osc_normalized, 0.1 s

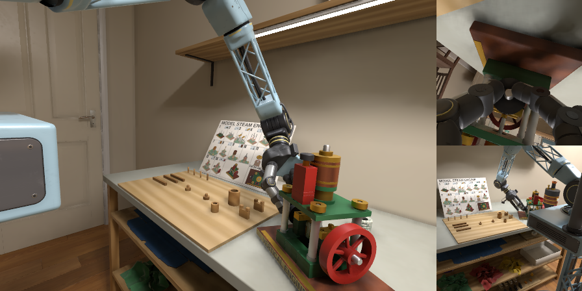R 627 -147 880, -55 -48 -68, 80 -54 -27, 8, tips 0 -18 176, 30 95 176, 0 13 177, -30 95 176. Camera 132 -349 1096, 73 66 -15, 68 -74 5

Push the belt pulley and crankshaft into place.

[0.000, 0.000, 0.000, 0.005, 0.009, 0.006, 1.00, 0.000, 0.000, 0.000, 0.000, 0.000, 0.000, 0.000, 0.000, 0.000, 0.000, 0.000, 0.000]
